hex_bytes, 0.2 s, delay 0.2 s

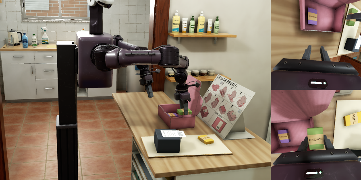R 299 592 1609, 17 98 5, 23 1 -97, 49. L 116 565 1788, 26 89 -37, 17 -42 -89, 31. Base. Camera 1583, 1 29 96, 100 -4 0

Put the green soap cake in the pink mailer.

7BF65C8277E47EA802965800800800800800800B7A800800800
